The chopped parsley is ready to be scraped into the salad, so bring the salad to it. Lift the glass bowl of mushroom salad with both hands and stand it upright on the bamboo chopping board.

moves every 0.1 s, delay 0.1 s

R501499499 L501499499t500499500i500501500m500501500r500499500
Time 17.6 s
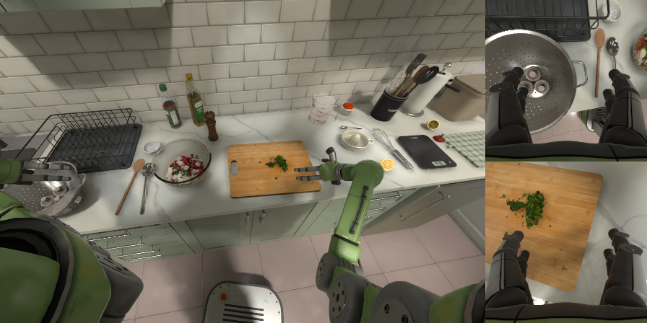C551 R580657368470574561592505540126t518426647i518574647m482574647r482426647e568639265 L338625338513587547599485501126t518574647i518426647m482426647r482574647e392605279

R500499499t500506500i500494500m500494500r500506500 L502498499500501501500t500494500i500506500m500506500r500494500
R499497499t500512500i500489500m500489500r500511500 L503498499500502502500t500488500i500512500m500512500r500488500
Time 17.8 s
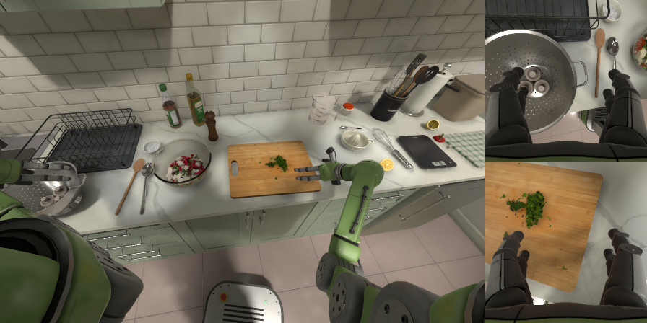C551 R580657368470574561592505539126t518426647i518574647m482574647r482426647e568639265 L338625338513587547599485501126t518573647i518427647m482427647r482573647e392605279

R495493500498501500500t500511500i500489500m500489500r500511500 L507497500501505504500t500489500i500512500m500512500r500488500
R491489501497501500500t500509499i500489499m500489499r500511499 L511497501501509507500t500491500i500511500m500511500r500489500
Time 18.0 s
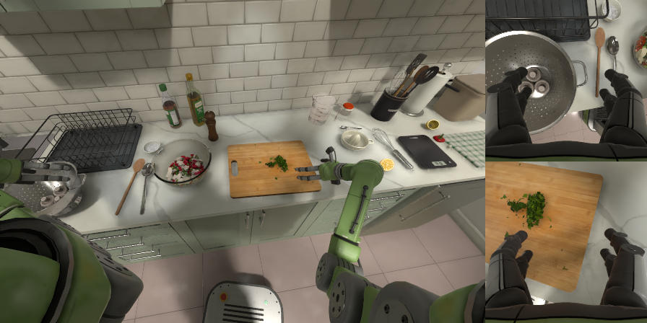C551 R579657368470574560592505539114t518435647i518565647m482565647r482435647e568639265 L338625338512587547599487499114t518565647i518435647m482435647r482565647e392606279

R485483502496501500500t500506500i500489500m500489500r500511500 L516496502500514511500t500494500i500511500m500511500r500489500
R478478502494501500500t500505500i500489500m500489500r500511500 L521494504500518515500t500495500i500511500m500511500r500489500
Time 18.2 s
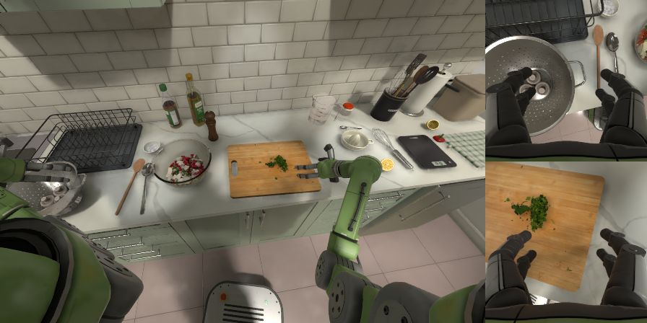C551 R577654369471575559592506538103t518440647i518559647m482559647r482441647e568638267 L341624338510588547599493491103t518560647i518441647m482441647r482559647e394607279

R472474503493500500500t500505500i500488500m500488500r500512500 L526494505501521517500t500495500i500511500m500511500r500489500
R466472504493499500500t500507500i500489500m500489500r500511500 L530494505500524517500t500493500i500511500m500511500r500489500
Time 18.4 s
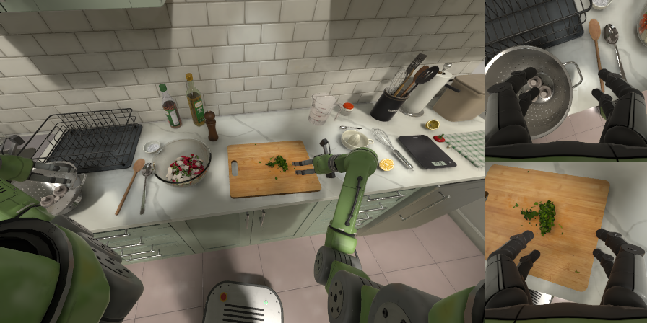C551 R571649369471578555593508537093t518443647i518553647m482553647r482447647e567637270 L345623340506589546597505477093t518557647i518448647m482448647r482552647e397610280

R460471505494498500500t500508500i500489500m500489500r500511500 L534494506500526517500t500492500i500511500m500511500r500489500
R457471506494498499500t500508500i500488500m500488500r500512500 L535494506500527517500t500492500i500511500m500511500r500488500
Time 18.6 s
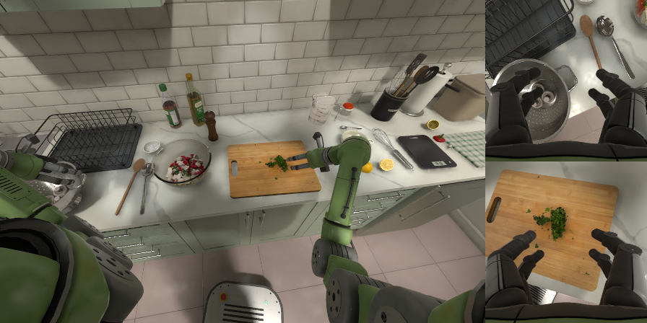C551 R563643370471581551592509538082t518447647i518546647m482546647r482454647e566635274 L352622341503589545590517460082t518553647i518454647m482454647r482546647e401612281

R454474505494497499500t500509500i500490500m500490500r500510500e492491516 L536495506499527517500t500491500i500510500m500510500r500490500e529500499
R452476505495497500500t500509500i500495500m500495500r500505500e491493513 L537496507499527516500t500491500i500505500m500505500r500495500e531497498
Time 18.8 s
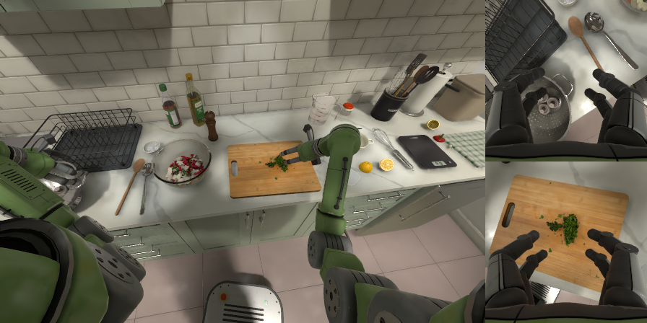C551 R554637372471583547592510539070t518452647i518539647m482539647r482461647e563632280 L359621342500590544577528443071t518548647i518461647m482461647r482539647e407614281

R451478506494497500500t500509500i500497500m500497500r500503500 L537496507499528516500t500491500i500504500m500504500r500497500
R449481507494497499500t500505500 L537496507499529516500t500495500
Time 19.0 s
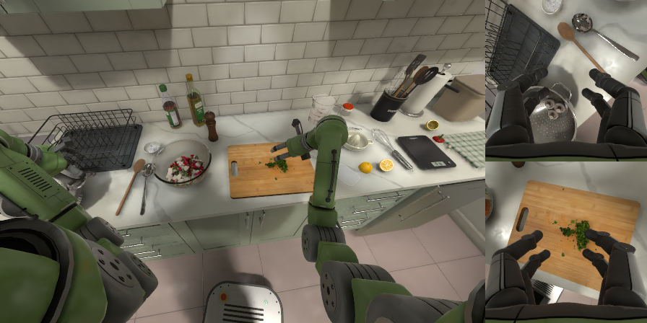C551 R543634373470585544591511540061t518458647i518536647m482536647r482464647e559630284 L367622344498590544560536429062t518542647i518464647m482464647r482536647e414614280

R448483507495497500500t500506499i500487498m500487498r500513498 L536497507499529515500t500494499i500512498m500512498r500488498
R448486506496497500500t500502500i500499500m500499500r500501500 L535498507499529515500t500498500i500501500m500501500r500499500
